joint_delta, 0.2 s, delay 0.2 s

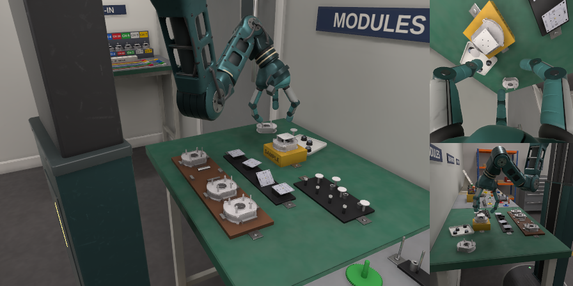R joints -25 8 116 -45 -114 -96, 433 81 121, 21 7 -98, -22 98 2, 77, tips 0 -47 152, 40 23 152, -41 24 152. Torso joints 749. Base. Camera -204 -535 429, 51 75 -42, 82 -57 -2

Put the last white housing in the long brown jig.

R515464540639493882501t500500500i500500500m500500500 B500500500
